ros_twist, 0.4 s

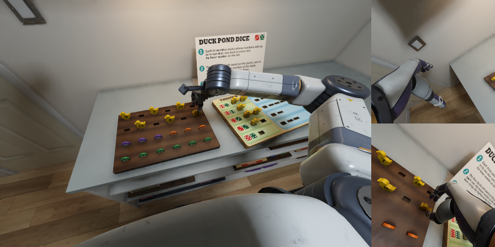R 521 -179 884, 0 0 -100, 100 0 0, 35, tips 15 22 124, 24 72 125, 7 72 125, -10 40 66, -22 39 59. L 607 380 1218, 0 0 -100, -100 0 0, 96, tips 15 12 123, 21 -106 124, 4 -106 125, -13 -107 122, -28 -104 102. Base. Head -15 51. Camera 123 -19 1285, 61 -16 -78, -25 -97 0

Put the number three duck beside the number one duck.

right_twist: {linear: {x: 0.000, y: 0.000, z: -0.045}, angular: {x: 0.00, y: 0.00, z: 0.00}}
right_gripper: {position: 0.026}
right_thumb: {thumb_x: 0.000, thumb_y: 0.014, thumb_z: 0.002}
right_index: {index_x: 0.001, index_y: -0.011, index_z: 0.001}
right_middle: {middle_x: 0.000, middle_y: -0.010, middle_z: 0.000}
right_ring: {ring_x: 0.000, ring_y: 0.000, ring_z: 0.000}
right_little: {little_x: 0.000, little_y: 0.000, little_z: 0.000}
left_twist: {linear: {x: 0.000, y: 0.000, z: 0.000}, angular: {x: 0.00, y: 0.00, z: 0.00}}
left_gripper: {position: 0.096}
left_thumb: {thumb_x: 0.000, thumb_y: 0.000, thumb_z: 0.000}
left_index: {index_x: 0.000, index_y: 0.000, index_z: 0.000}
left_middle: {middle_x: 0.000, middle_y: 0.000, middle_z: 0.000}
left_ring: {ring_x: 0.000, ring_y: 0.000, ring_z: 0.000}
left_little: {little_x: 0.000, little_y: 0.000, little_z: 0.000}
cmd_vel: {linear: {x: 0.000, y: 0.000}, angular: {z: 0.000}}
head: {pan: 0.00, tilt: 0.00}
